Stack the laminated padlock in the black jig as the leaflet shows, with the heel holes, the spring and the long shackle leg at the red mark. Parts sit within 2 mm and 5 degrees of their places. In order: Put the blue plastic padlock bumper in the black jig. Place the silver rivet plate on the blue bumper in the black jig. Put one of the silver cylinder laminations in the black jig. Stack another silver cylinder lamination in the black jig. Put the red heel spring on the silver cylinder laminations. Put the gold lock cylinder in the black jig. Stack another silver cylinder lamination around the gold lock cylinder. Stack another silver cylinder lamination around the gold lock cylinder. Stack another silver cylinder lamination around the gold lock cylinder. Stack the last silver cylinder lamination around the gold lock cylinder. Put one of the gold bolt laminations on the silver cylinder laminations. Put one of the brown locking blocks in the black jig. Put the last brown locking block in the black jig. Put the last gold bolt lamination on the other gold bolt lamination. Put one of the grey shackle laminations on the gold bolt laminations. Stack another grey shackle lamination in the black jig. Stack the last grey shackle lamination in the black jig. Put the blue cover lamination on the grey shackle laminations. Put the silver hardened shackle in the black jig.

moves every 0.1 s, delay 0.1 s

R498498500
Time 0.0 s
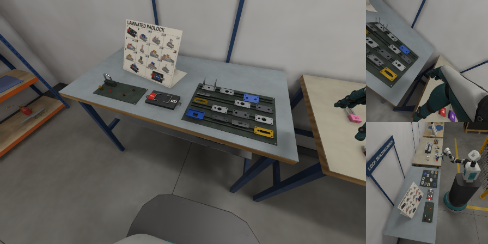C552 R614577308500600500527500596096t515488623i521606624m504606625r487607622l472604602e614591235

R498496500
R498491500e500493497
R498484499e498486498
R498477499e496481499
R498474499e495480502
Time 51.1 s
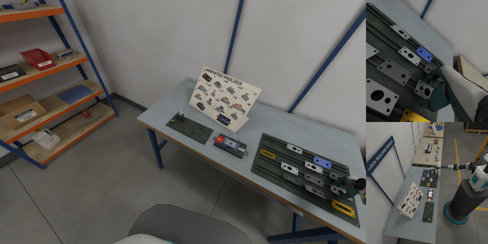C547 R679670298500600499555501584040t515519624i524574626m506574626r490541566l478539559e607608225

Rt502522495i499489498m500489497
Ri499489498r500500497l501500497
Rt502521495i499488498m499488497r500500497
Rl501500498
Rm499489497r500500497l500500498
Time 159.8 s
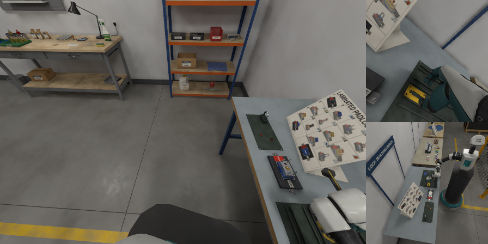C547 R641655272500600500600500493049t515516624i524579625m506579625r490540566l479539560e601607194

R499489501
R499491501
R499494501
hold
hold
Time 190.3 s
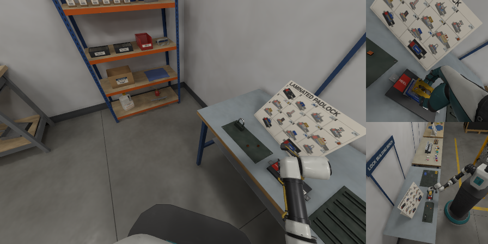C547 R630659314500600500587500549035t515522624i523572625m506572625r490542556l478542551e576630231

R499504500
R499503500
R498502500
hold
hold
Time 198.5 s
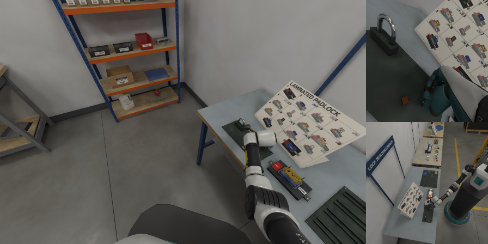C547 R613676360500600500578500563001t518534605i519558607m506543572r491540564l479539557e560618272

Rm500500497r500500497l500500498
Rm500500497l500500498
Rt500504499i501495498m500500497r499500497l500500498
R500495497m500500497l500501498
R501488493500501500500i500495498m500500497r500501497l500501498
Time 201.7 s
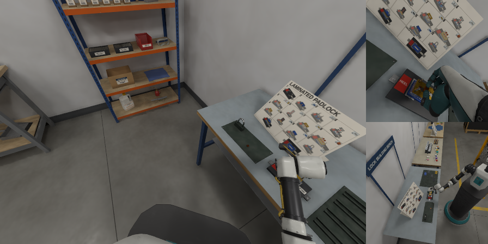C547 R630661315500600500590500544002t518534606i518557608m506545562r490543556l478541551e574631232

hold
R499499499
hold
hold
hold
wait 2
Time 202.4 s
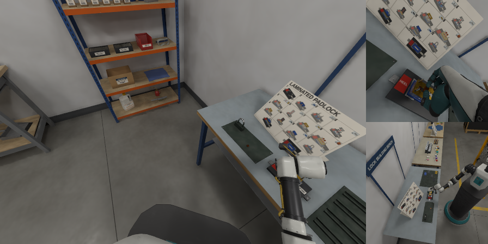C547 R630661315500600500590500544002t518534606i518557608m506545562r490543556l478541551e575631232

R499499501
R498502501500498500500
R498503501
R498504500
R499502500
R499501499
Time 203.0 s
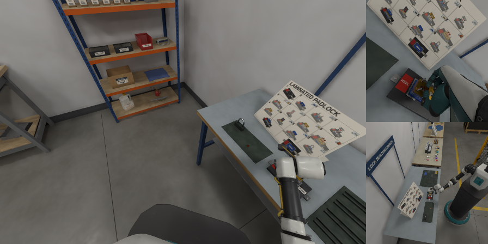C547 R630663315500600500589500546002t518534606i518557608m506545562r490543556l478541551e574631232

hold
R499500499
hold
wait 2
R499498500t500502499i501497498
Rt500499500i500499500
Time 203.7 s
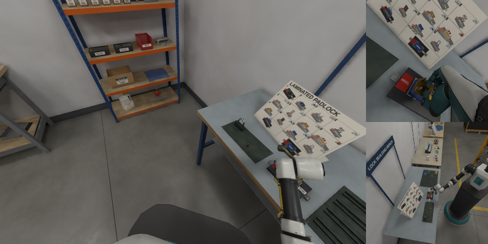C547 R630664315500600500589500546002t518534606i518557608m506545562r490543556l478541551e574631232

R499497500t500498500i500502500
R499496500t500495501i499505500
Rt500495500i499505500
R499496500t500498500i499505500m500499503r500499502l500499501
R499492500m500499506r500497503l501497503
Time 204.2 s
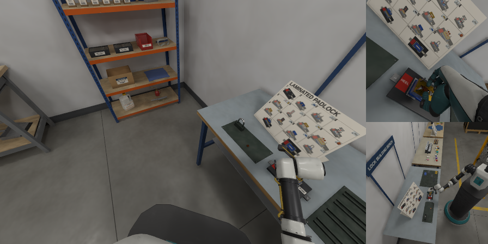C547 R630663315500600500589500546010t518529607i518562608m506545563r490543556l478541551e574631232

R499486500t500501500r500498506l501498505
R498481502500498499500m500500506r500499504
R495479505500496499500m500500505l500500502
R492481510500494499500m500499505r500500502l500500502
R488486516500491498500m500500502
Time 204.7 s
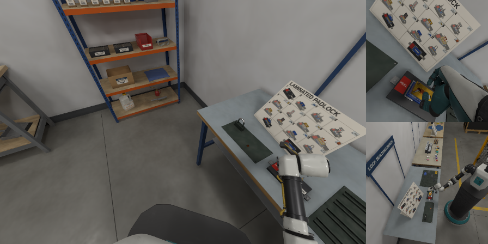C547 R629656316501600500587499549010t518529607i518564608m506544572r490540562l479539556e575630234

R484493521499486497500m500500502r500500502l500500502
R480499526499483496500r500500502l500500502
R477504532499480496500r500500502
R473508536499476496500r500500502
R471511539498474495500
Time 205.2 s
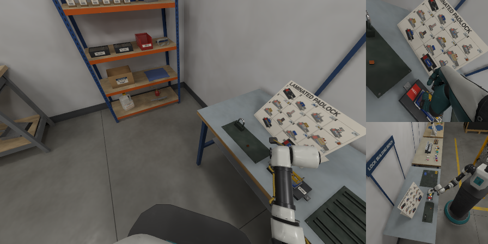C547 R621655328506600499572496569010t518529607i517564608m507544574r490540565l478539559e568631242

R470513541498473495500
R470512540497474495500
R471512539497475495500
R474514535497477495500
R478515529498480496500
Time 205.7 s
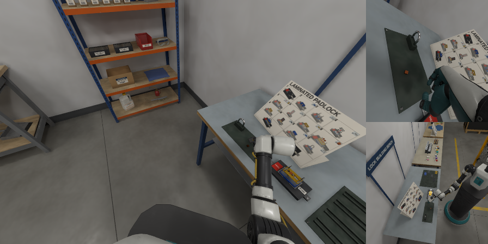C547 R606662350516599499529497596010t518530607i517564608m507544574r490540566l478539559e557627258

R482514523498484497500
R485512519498487498500
R489508513499491498500
R492505508499494499500
R496501503
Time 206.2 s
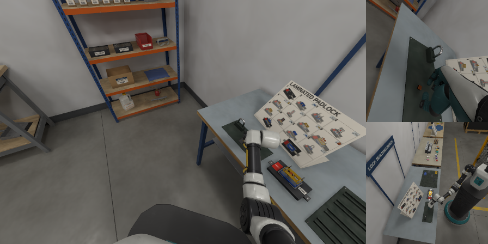C547 R598669361521598499505500600010t518530607i517564608m507544574r490540566l478539559e555623266

R498499501
hold
hold
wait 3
R499501499500498500500
R499504499500497500500
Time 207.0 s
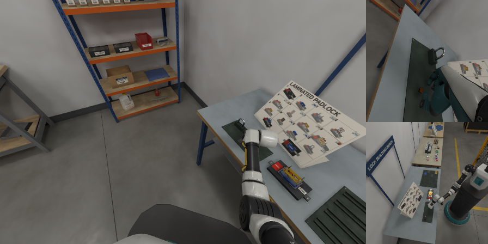C547 R598670362521598499503500600010t518530607i517564608m507544574r490540566l478539559e556623266

R499508498500497499500
R499509498501497499500
R499509498500497500500
R499506499
R499502500
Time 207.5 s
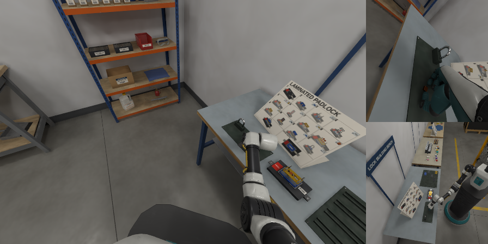C547 R598675361521598500498500600010t518530607i517564608m507544574r490540566l478539559e556623266

hold
hold
Rt500505500i501495500
hold
Ri501495500
Ri500496501
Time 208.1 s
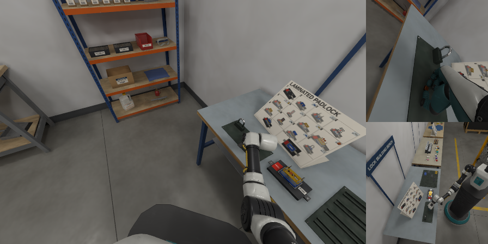C547 R598675361521598500498500600003t518534607i519560607m506544574r490540566l478539559e556623266

Rt499501500i500496501
Rt500499499i500499499m500500499
Rt500502498i500498498m500500497r500500497l501501498
hold
Rt501505498i501496499m500500497r500500497l501501497
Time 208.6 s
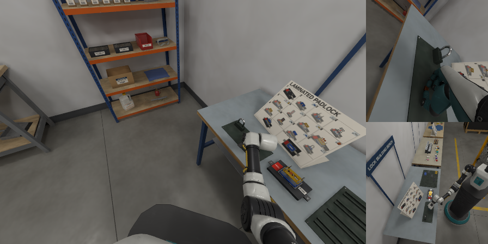C547 R598675361521598500498500600002t518534606i519557607m507544572r491540564l479540558e556623266

Rm500500497r500500497
Rm500500497l500500498
Ri500495498m500500497r500500497l500500498
R500496498500501500500m500500497l500500498
R502490495501503500500m500500497r499500497l500501498
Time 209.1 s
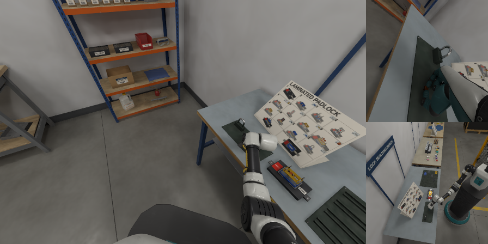C547 R598675361521598500498500600001t518534606i518557608m507544567r491540560l479540554e556623266

R506482490501506500500
R509476484500510501500m500500497r500501498l500501498
R513473479500513501500
R517474473500517501500
R521477467500521501500m500501499r499501499
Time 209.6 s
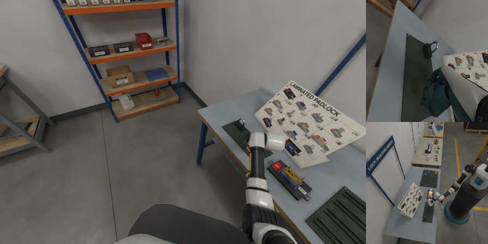C547 R604664352519598497517499598001t518534606i518557608m507544563r490541557l478541552e558627259

R525481462500524502500
R527483459500526501500
R529483457500528500500r500502499
R529484456499528500500
R528486457499527500500
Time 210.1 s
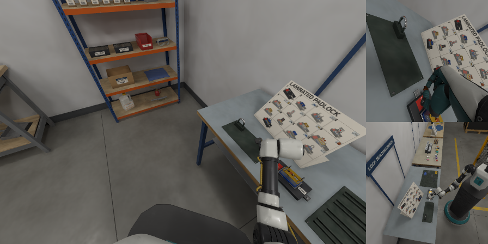C547 R618656331514598490560499580002t518534606i518557608m507545563r490543556l478542551e564631247

R527491460498525499500
R524498464498523499500
R520505470498520499500
R516512476498516499500
R512514482499512499500
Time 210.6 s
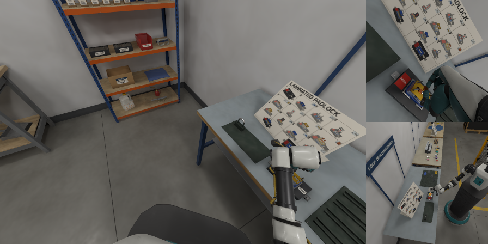C547 R630657314510598483586500551002t518534606i518557608m507545563r490543556l478542551e571631239

R508513487499508499500
R504509492499505499500
hold
hold
hold
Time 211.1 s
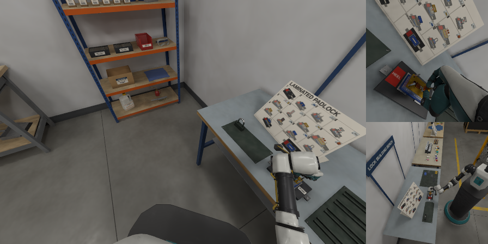C547 R632661310509598481590500544002t518534606i518557608m507545563r490543556l478542551e572631237

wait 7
R499500500500499500500
R499502500500498500500
R499503499500498500500
R499503499
R499502500t499504499i501495497
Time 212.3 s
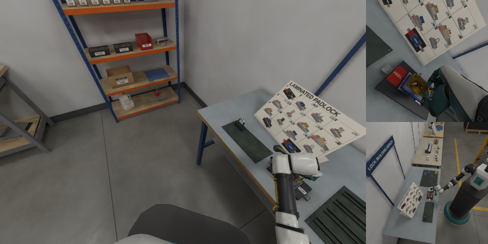C547 R632663310510598482589500546002t518534606i518557608m507545563r490543556l478542551e572631236

R498501501
hold
R499500500
hold
R499499500
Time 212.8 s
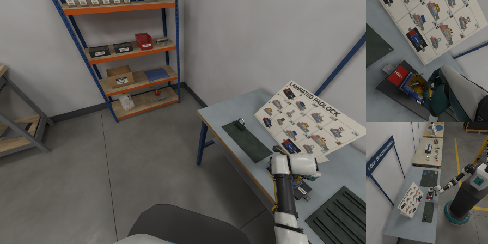C547 R632664310510598482589500546002t517534606i519557608m507545563r490543556l478542551e572631236

hold
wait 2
Rt501502499i501497498
R499498500t500501500i500499500
R499497500t500498500i500502500
Rt499495501i499504500
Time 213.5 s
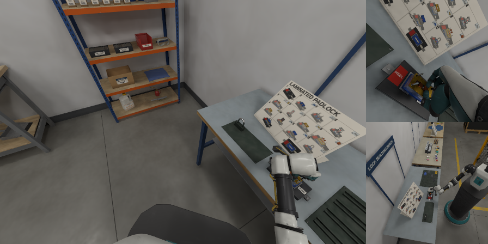C547 R632664310510598482589500546003t517533607i518558608m507545563r490543556l478542551e572631236

R499497500t500496501
R499496500t500499500i499504500m500499503r500498502l500499502
R499492500m500499506r500497504l501497503
R499487500m500500506r500498507l500498505
R499480499m500500506
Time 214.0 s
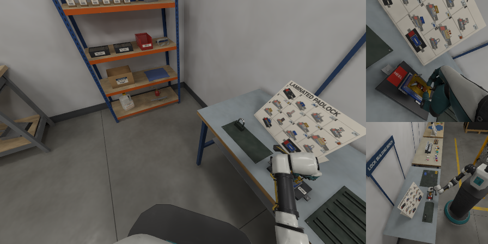C547 R632661310510598482589500546008t517530607i518563608m507544568r490540560l479539555e572631237

R499473499m500500505r500499503l501500503
R499469500m500500504r500500502l501500502
R499470500r500500502
R499476500r500500502l500500502
R499483500
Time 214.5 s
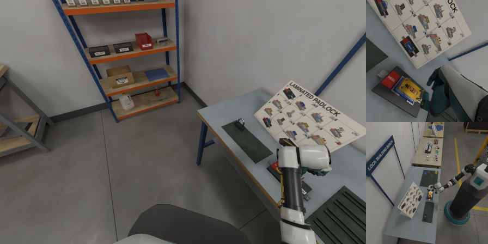C547 R632648310510598482589500546008t517530607i518563608m507544574r490540565l479539559e575629239

R499491500r500500501
hold
hold
B500500499
B499501492
B498502480
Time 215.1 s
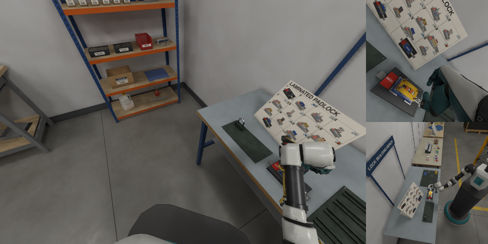C547 R632646310510598482589500546008t517530607i518563608m507544574r490540566l479539560e576629239

B496503465
B495505451
B493506440
B492507433
B492507427
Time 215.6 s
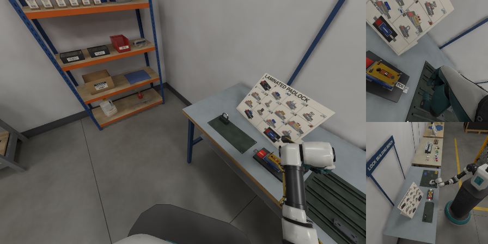C547 R632646310510598482589500546008t517530607i518563608m507544574r490540566l479539560e576629239

B492508425
B492507427
B493507433
R499498500 B494506441
B495505453
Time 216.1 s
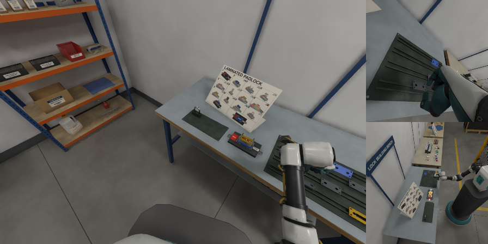C547 R632646310509598482589500546008t517530607i518563608m507544574r490540566l479539560e576629240

B496503466
B498502480
hold
hold
hold
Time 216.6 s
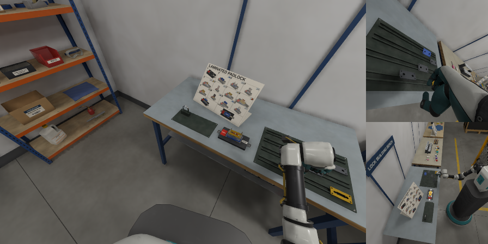C547 R632646310510598482589500546008t517530607i518563608m507544574r490540566l479539560e576629240

hold
hold
hold
Ri500501501m499500501
Rt501494508i499508510m499501508
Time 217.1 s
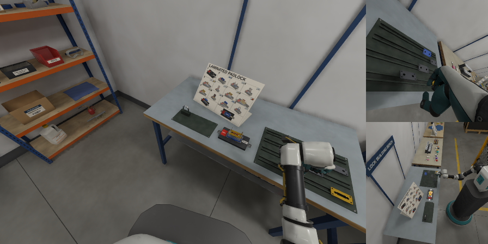C547 R632646310510598482589500546008t517530607i518563608m506544574r490540566l479539560e576629240

Rt501480516i499522517m498509531
Rt500467516i502534514m498537547
Rt498467507i506528505m500552539
Rm502545517
Rt498490498i504508498m502527502
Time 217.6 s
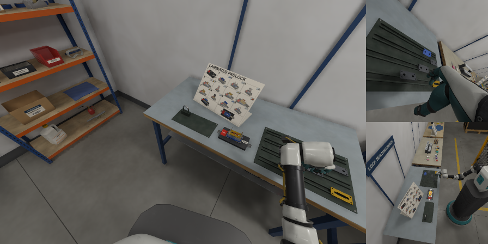C547 R632646310510598482589500546090t516492624i522601625m505593626r490540566l479539560e576629240

Rm501513499
hold
Rm500503500
R500498499t500511501i500486501m500489500
R504498498500499500500i500484501m500488500
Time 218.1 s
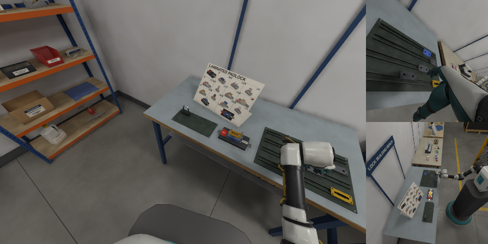C547 R633646310510598482589500546096t515491624i523602625m506603625r490540566l479539560e576629240

R509500496501497501500t500514501i500486501m500488500
R515502493502495502500t500512500i501487500m500488500
R520505491502493503500t500512500i501495500m500488500
R527508489503491503500t500505500i500496500m500494500
R533511486503490503500t500504500i500497500m500495500
